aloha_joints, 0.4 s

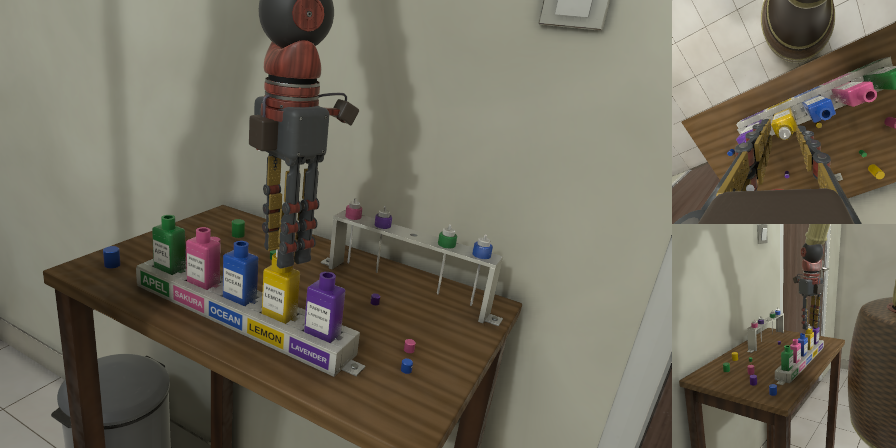R joints 20 23 39 95 0 23 165, 512 -173 143, 0 0 -100, 9 100 0, 39. Torso joints 400. Base. Camera 110 -671 433, 65 66 -38, 73 -68 9
[0.347, 0.402, 0.674, 1.659, 0.001, 0.401, 2.887, 0.29, 0.400, 0.000, 0.000, 0.000]

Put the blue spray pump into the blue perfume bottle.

[0.353, 0.499, 0.565, 1.484, 0.001, 0.593, 2.382, 0.29, 0.400, 0.000, 0.000, 0.000]
